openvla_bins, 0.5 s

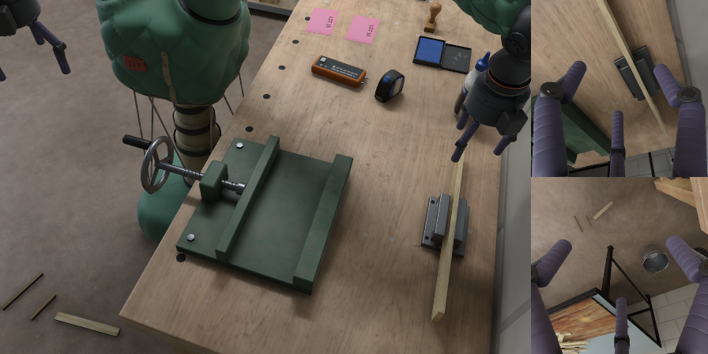R -377 -186 759, 0 61 79, 94 27 -21, 102. L 376 -60 838, 2 57 82, 94 26 -21, 79. Camera 785, 0 -61 -79

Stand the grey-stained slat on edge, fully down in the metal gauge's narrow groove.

128 128 128 128 128 128 255 128 127 127 128 128 128 200
